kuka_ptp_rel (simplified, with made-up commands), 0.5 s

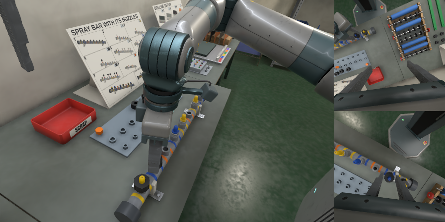R joints 99 15 -92 124 -83 85 -104, 417 13 98, 0 0 -100, -54 84 0, 45. L joints 125 37 -103 92 -62 98 -126, 594 222 319, 0 0 -100, 0 100 0, 128. Torso joints 563. Base. Camera 243 244 470, 45 -65 -61, -77 -63 10

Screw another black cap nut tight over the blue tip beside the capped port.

R: PTP_REL {A1 -1.09, A2 0.03, A3 0.44, A4 -0.03, A5 -0.63, A6 0.66, A7 -27.40}
